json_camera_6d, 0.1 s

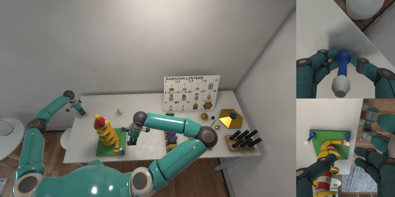R -105 233 900, -30 58 76, 14 81 -57, 32, tips 0 -26 146, 12 24 146, -12 24 147. L -548 110 1265, 2 56 83, -69 -59 42, 18, tips 0 16 145, 12 -20 146, -12 -17 146. Base. Camera 1112, -1 -57 -82
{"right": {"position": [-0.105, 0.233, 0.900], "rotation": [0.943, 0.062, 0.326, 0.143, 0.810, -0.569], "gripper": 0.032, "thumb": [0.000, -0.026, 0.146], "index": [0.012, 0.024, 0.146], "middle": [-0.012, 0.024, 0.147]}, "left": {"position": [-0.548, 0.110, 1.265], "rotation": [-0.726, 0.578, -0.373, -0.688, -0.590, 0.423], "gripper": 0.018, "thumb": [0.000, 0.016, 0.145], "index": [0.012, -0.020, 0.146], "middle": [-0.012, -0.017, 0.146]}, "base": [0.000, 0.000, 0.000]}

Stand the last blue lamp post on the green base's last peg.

{"right": {"position": [-0.074, 0.207, 0.882], "rotation": [0.922, 0.204, 0.328, 0.022, 0.821, -0.571], "gripper": 0.032, "thumb": [0.000, -0.026, 0.146], "index": [0.012, 0.024, 0.146], "middle": [-0.012, 0.024, 0.147]}, "left": {"position": [-0.549, 0.110, 1.265], "rotation": [-0.726, 0.578, -0.373, -0.688, -0.590, 0.423], "gripper": 0.003, "thumb": [0.000, 0.011, 0.143], "index": [0.012, -0.016, 0.145], "middle": [-0.012, -0.011, 0.144]}, "base": [0.000, 0.000, 0.000]}
